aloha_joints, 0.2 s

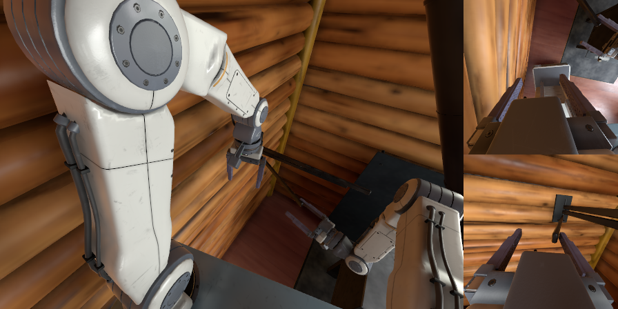R joints 20 83 109 -80 -93 -12, 687 -67 964, 50 86 0, 86 -50 0, 80. L joints -13 8 124 -1 49 14, 593 132 1158, 0 0 -100, 0 -100 0, 80. Torso joints 846. Camera 238 50 1596, 70 24 -67, 34 -94 1
[-0.225, 0.133, 2.161, -0.015, 0.848, 0.237, 1.00, 0.353, 1.451, 1.902, -1.404, -1.620, -0.207, 1.00, 0.846]

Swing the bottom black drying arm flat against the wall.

[-0.225, 0.132, 2.162, -0.015, 0.847, 0.236, 1.00, 0.223, 1.460, 1.991, -1.419, -1.632, -0.305, 1.00, 0.846]
